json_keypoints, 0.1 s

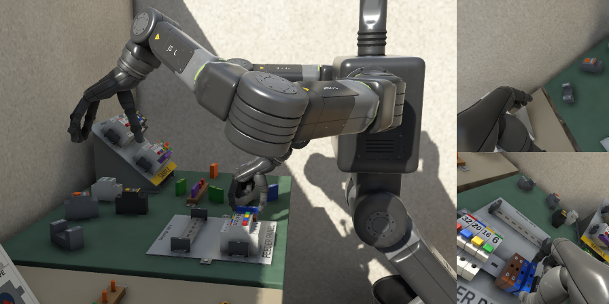R 282 43 60, 1 0 -100, 100 1 1, 32, tips 14 15 124, 15 79 125, 6 45 62, -10 43 56, -22 42 51. L 524 296 284, 0 0 -100, -100 0 0, 96, tips 15 12 123, 21 -106 124, 4 -106 125, -13 -107 122, -28 -104 102. Base. Camera 160 1099 458, 16 -96 -23, -99 -16 1
{"right": {"points": [281.1, 42.6, 180.4, 256.0, 42.8, 60.2, 308.1, 43.3, 60.6], "thumb": [14.3, 14.9, 124.2], "index": [14.7, 78.6, 125.3], "middle": [6.4, 45.4, 62.3], "ring": [-10.3, 42.7, 55.6], "little": [-22.2, 42.3, 50.5]}, "left": {"points": [524.2, 295.9, 404.0, 466.0, 295.8, 284.1, 582.0, 295.9, 283.9], "thumb": [15.1, 12.0, 123.1], "index": [21.1, -105.7, 124.2], "middle": [4.0, -106.2, 125.3], "ring": [-12.5, -106.9, 121.5], "little": [-28.1, -104.4, 102.2]}, "base": [0.0, 0.0, 0.000]}

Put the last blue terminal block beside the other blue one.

{"right": {"points": [281.1, 44.8, 171.5, 263.7, 45.0, 51.3, 300.5, 45.4, 51.6], "thumb": [15.0, 29.9, 122.2], "index": [16.1, 63.7, 123.4], "middle": [6.5, 45.4, 62.2], "ring": [-10.6, 42.1, 55.9], "little": [-21.8, 42.3, 50.5]}, "left": {"points": [524.1, 295.9, 404.1, 465.8, 295.8, 284.3, 581.8, 295.9, 284.0]}}
